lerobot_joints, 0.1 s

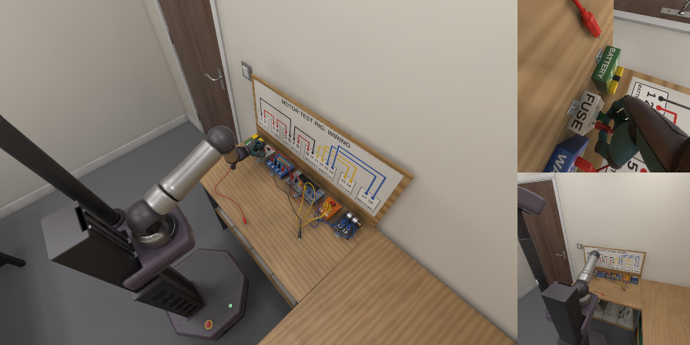R joints -5 74 25 86 20 -51 -110, 698 183 877, 73 -51 -45, 54 84 -8, 2, tips 18 34 106, 19 57 107, 7 45 63, -10 43 56, -22 42 51. Torso joints 778. Base. Camera 174 -523 1862, 33 50 -80, 78 -62 -7
{"j1.pos": -5.3, "j2.pos": 74.0, "j3.pos": 25.4, "j4.pos": 86.2, "j5.pos": 20.0, "j6.pos": -50.8, "j7.pos": -110.1, "grip.pos": 2, "thumb_x.pos": 17.8, "thumb_y.pos": 34.3, "thumb_z.pos": 106.0, "index_x.pos": 18.8, "index_y.pos": 57.3, "index_z.pos": 107.4, "middle_x.pos": 6.7, "middle_y.pos": 44.6, "middle_z.pos": 62.8, "ring_x.pos": -9.9, "ring_y.pos": 42.7, "ring_z.pos": 55.6, "little_x.pos": -21.7, "little_y.pos": 41.7, "little_z.pos": 50.9, "t1.pos": 777.8, "forward.pos": 0.0, "left.pos": 0.0, "turn_left.pos": 0.0}

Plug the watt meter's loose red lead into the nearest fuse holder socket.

{"j1.pos": -5.4, "j2.pos": 74.2, "j3.pos": 25.3, "j4.pos": 86.0, "j5.pos": 20.0, "j6.pos": -50.8, "j7.pos": -110.1, "grip.pos": 0, "thumb_x.pos": 19.8, "thumb_y.pos": 44.8, "thumb_z.pos": 101.4, "index_x.pos": 20.8, "index_y.pos": 46.8, "index_z.pos": 101.4, "middle_x.pos": 6.7, "middle_y.pos": 44.7, "middle_z.pos": 62.7, "ring_x.pos": -10.1, "ring_y.pos": 42.4, "ring_z.pos": 56.0, "little_x.pos": -21.4, "little_y.pos": 41.8, "little_z.pos": 51.0, "t1.pos": 777.6, "forward.pos": 0.0, "left.pos": 0.0, "turn_left.pos": 0.0}
